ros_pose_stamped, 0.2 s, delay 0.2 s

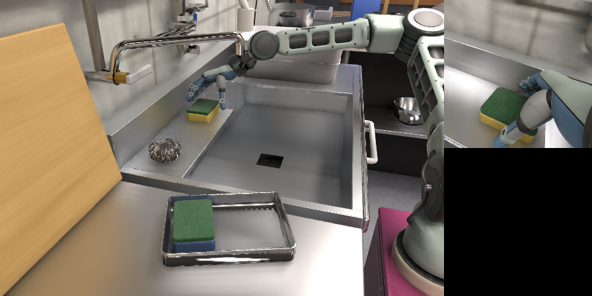R 862 -269 856, 13 50 -85, 99 0 16, 81, tips 13 -10 103, 18 89 104, 3 90 105, -11 90 102, -24 88 86. Camera 532 586 1220, 28 -83 -49, -95 -31 -1
pose: {position: {x: 0.8623, y: -0.2692, z: 0.8560}, orientation: {x: -0.665, y: -0.696, z: -0.236, w: 0.130}}
gripper: {position: 0.0806}
thumb: {thumb_x: 0.0125, thumb_y: -0.0104, thumb_z: 0.1033}
index: {index_x: 0.0177, index_y: 0.0890, index_z: 0.1043}
middle: {middle_x: 0.0033, middle_y: 0.0896, middle_z: 0.1053}
ring: {ring_x: -0.0105, ring_y: 0.0899, ring_z: 0.1022}
little: {little_x: -0.0237, little_y: 0.0879, little_z: 0.0858}

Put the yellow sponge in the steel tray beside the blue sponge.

pose: {position: {x: 0.8681, y: -0.2692, z: 0.8368}, orientation: {x: -0.675, y: -0.690, z: -0.218, w: 0.144}}
